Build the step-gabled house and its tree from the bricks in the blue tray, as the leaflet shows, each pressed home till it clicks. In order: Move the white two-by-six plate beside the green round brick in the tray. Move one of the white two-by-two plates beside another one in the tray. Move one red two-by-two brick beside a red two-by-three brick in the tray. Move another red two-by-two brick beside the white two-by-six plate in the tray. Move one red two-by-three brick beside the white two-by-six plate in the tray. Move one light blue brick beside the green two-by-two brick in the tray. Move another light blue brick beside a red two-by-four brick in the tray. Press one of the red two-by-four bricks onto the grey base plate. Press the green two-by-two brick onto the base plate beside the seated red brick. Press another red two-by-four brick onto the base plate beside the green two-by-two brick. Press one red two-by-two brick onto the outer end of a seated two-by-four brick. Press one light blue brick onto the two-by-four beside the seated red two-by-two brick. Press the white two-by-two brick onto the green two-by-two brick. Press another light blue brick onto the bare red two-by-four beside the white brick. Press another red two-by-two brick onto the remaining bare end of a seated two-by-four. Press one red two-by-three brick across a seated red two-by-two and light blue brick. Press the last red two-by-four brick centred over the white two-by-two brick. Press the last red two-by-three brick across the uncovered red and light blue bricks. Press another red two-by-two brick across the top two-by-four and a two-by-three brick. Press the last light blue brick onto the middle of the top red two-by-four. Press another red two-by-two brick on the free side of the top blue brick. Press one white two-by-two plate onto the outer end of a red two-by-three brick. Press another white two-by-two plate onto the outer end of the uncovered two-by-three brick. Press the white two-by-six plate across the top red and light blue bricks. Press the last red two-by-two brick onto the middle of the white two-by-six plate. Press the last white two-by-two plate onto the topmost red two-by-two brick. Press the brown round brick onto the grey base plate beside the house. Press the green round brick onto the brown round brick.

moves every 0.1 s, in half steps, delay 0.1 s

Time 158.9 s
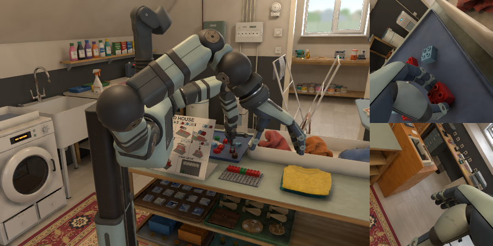C518 R549567400499600500599501489081t513490603i518589604m503590605r489590602e468539384 L565670636500600500481500402027t513481604i519441605m505441605r492466553e541564579

Lr500500498
Lr500500498
Lr500500498
hold
L498496499t501482495r500499498
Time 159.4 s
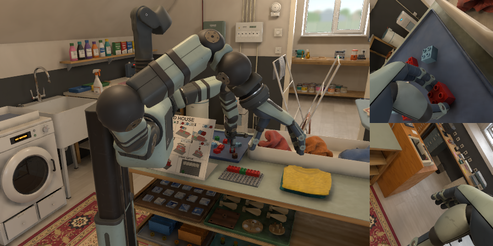C518 R549567400499600500599501489081t513490603i518589604m503590605r489590602e468539384 L565670636500600500481500402026t513481604i519442605m506442605r492466550e541564579

L498486499
L500472493501502498500e499472484
L501458481501506498500r500499499
L506456457500508500500
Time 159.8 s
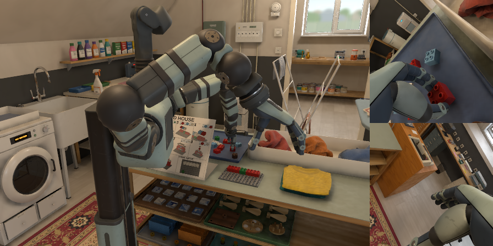C518 R549567400499600500599501489081t513490603i518589604m503590605r489590602e468539384 L565664635501600500479500402026t513481604i519442605m506442605r492465548e541559576

L511466429500510500500
L511480409500512500500
L510490401500512500500
L504498399500512500500
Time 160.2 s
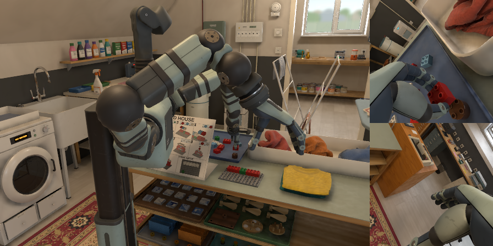C518 R549567399499600500599501489081t513490603i518589604m503590605r489590602e468539384 L568658617501600500471501404026t513481604i519442605m506442605r492464548e541551565

L498502400498514499500
L488502400498514499500
L480500402500512500500
L468502411500512500500
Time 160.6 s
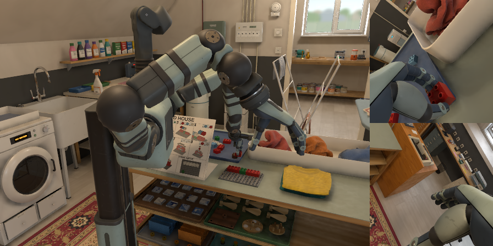C518 R549567399499600500599501489081t513490603i518589604m503590605r489590602e468539384 L566658595501600500462501408026t513481604i519442605m506442605r492464548e541548551

L459502424498510499500
L456506441498508499500
L459512458500508500500
L468516477500506500500
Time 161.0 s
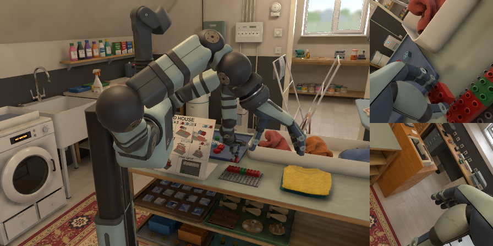C518 R549567399499600500599501489081t513490603i518589604m503590605r489590602e468539384 L557659581502600500455501411026t513481604i519442605m506442605r492464548e540548540

L480518490
L490516497
L497508500500502500500
hold
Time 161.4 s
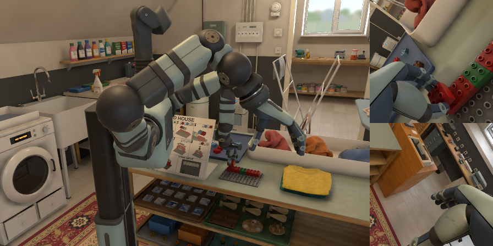C518 R549567399499600500599501489081t513490603i518589604m503590605r489590602e468539384 L555662579502600500454501411026t513481604i519442605m506442605r492464548e541550538

hold
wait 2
L499504504
hold
hold
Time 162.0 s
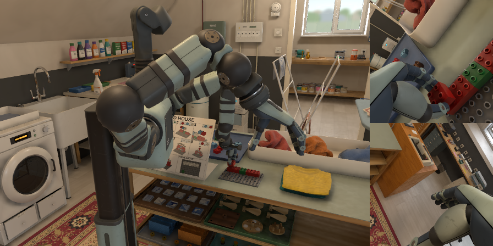C518 R549567399499600500599501489081t513490603i518589604m503590605r489590602e468539384 L555662579502600500454501411026t513481604i519442605m506442605r492464548e541550539

hold
L496506502500498500500
L494510501500498503500
L497514500
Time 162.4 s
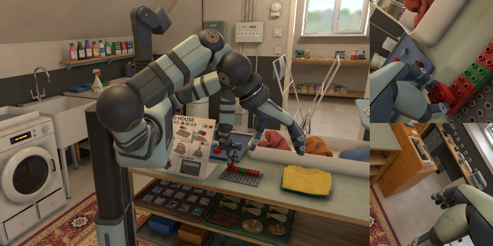C518 R549567399499600500599501489081t513490603i518589604m503590605r489590602e468539384 L555663579501600500454501411026t513481604i519442605m506442605r492464548e541551539

L499514502
hold
hold
hold
L497510500t502478494i500511497m499511496
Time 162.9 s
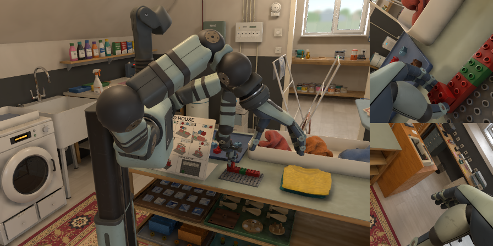C518 R549567399499600500599501489081t513490603i518589604m503590605r489590602e468539384 L555664579501600500454501411026t513481604i519442605m506442605r492464548e542553538

L497518500t503472491i499514496m499514495
L497520500t503471490m499514494r500499499
L497522500
L497518500
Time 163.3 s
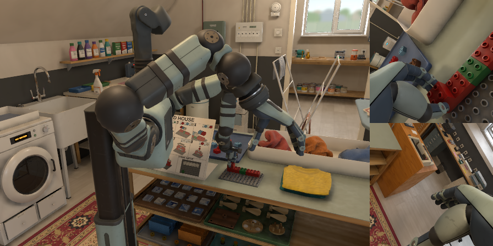C518 R549567399499600500599501489081t513490603i518589604m503590605r489590602e468539384 L555665579501600501454501411026t513481604i520443605m505443605r492463547e543555538

hold
L499512502i498514496
L499504502
hold
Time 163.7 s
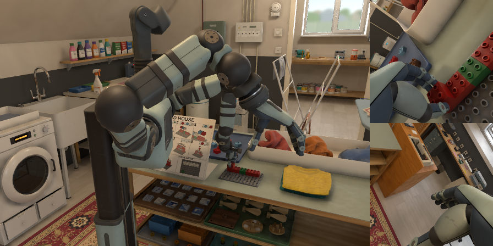C518 R549567399499600500599501489081t513490603i518589604m503590605r489590602e468539384 L555665579501600500454501411026t513481604i520442605m505443605r492463547e543554539

hold
hold
hold
L498504503t502478493i499511497m500510496
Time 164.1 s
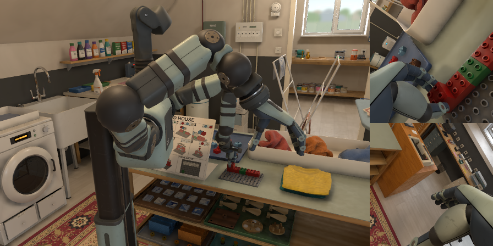C518 R549567399499600500599501489081t513490603i518589604m503590605r489590602e468539384 L555665579501600500454501411026t513481604i520443605m505443605r492463547e543554539

Lt500492498i500504499m500504499
L498502503t500501500i500499500m500499500e496494492
hold
L499500502i500499500m500499500
L499498502t500500499i500499500m500499500
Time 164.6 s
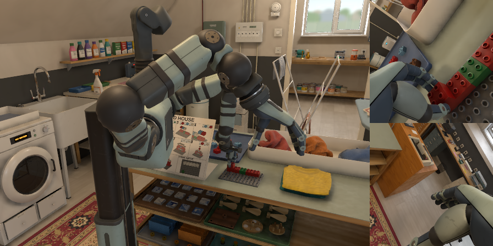C518 R549567399499600500599501489081t513490603i518589604m503590605r489590602e468539384 L555665580501600500454500411030t513484605i520441605m505441605r492463547e542554538

L499490502t500502500i500497500m500497500
L500482503t500506500i500494500m500493500r500501502
L511470513t500507500i500493500m500492500r500501504
L524462525t500504500m500495500r500501504
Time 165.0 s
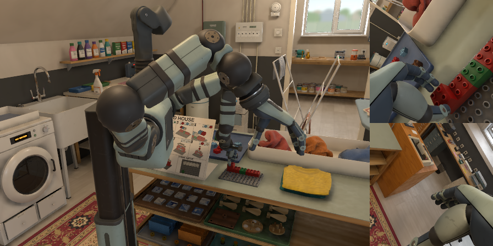C518 R549567399499600500599501489081t513490603i518589604m503590605r489590602e468539384 L555662580501600500454501411038t513487604i520437605m505436605r492464548e540549539

L544472549500502500500i500497500r500501505
L555490571500506500500r500501504
L553500587500508500500r500501504
L544502596498508499500
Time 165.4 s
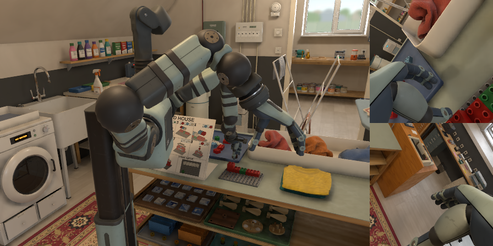C518 R549567399499600500599501489081t513490603i518589604m503590605r489590602e468539384 L565656591501600501452501412044t513490604i520433605m505433605r492465553e540546551

L535502599498510499500
L526502600500512500500
L522502600500514500500
L518500602500516500500
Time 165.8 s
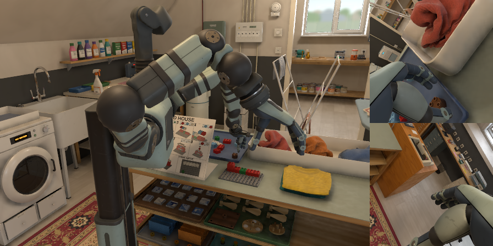C518 R549567399499600500599501489081t513490603i518589604m503590605r489590602e468539384 L573656613500600500445500416044t513489604i520433605m505433605r492466555e539549568

L515500602500518500500
L510502603500520500500
L507502603500520500500
L505502602500520500500
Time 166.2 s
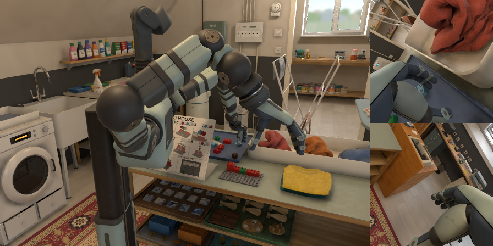C518 R549567400499600500599501489081t513490603i518589604m503590605r489590602e468539384 L576656635500600500434500425044t513489604i520433605m505433605r492466555e536555584

L504506594500522497500
L502512583500520497500
L499518566500516500500
L499524546500514500500
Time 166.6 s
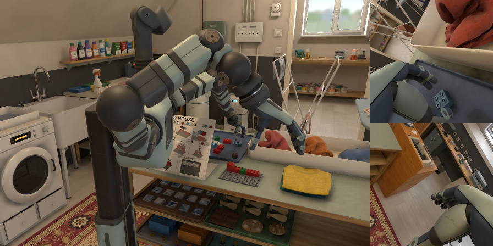C518 R549567400499600500599501489081t513490603i518589604m503590605r489590602e468539384 L577658655500600500424500435044t513489604i520433605m505433605r492466555e530565598

L497524525501510498500
L497520510501506498500
L499510502
hold
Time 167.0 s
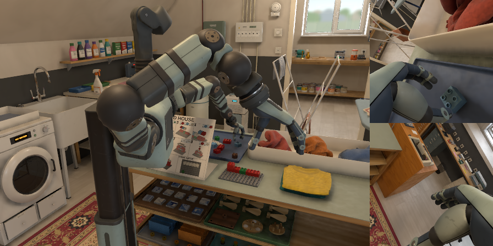C518 R549567400499600500599501489081t513490603i518589604m503590605r489590602e468539384 L577663660500600500420500440044t513489604i520433605m505433605r492466555e528571601

hold
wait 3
L500500497
L499500494
hold
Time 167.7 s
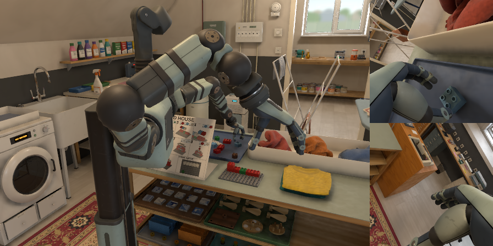C518 R549567400499600500599501489081t513490603i518589604m503590605r489590602e468539384 L577663660500600500420500440044t513489604i520433605m505433605r492466555e528571601

L498500499500502500500
hold
hold
L497510500
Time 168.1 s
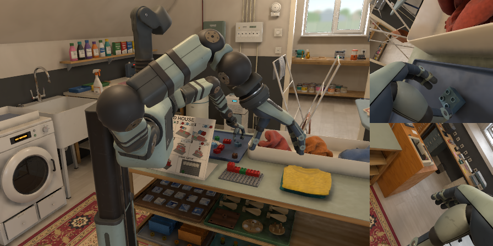C518 R549567400499600500599501489081t513490603i518589604m503590605r489590602e468539384 L577662659500600500419500441044t513489604i520433605m505433605r492466555e528571601

L496520499500498500500
L496528499
L498532499
L498526499
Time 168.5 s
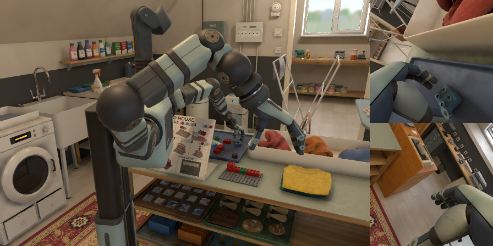C518 R549567400499600500599501489081t513490603i518589604m503590605r489590602e468539384 L577667659500600500420500440044t513489604i520433605m505433605r492466555e528575602

L497516500
L498508499
hold
hold
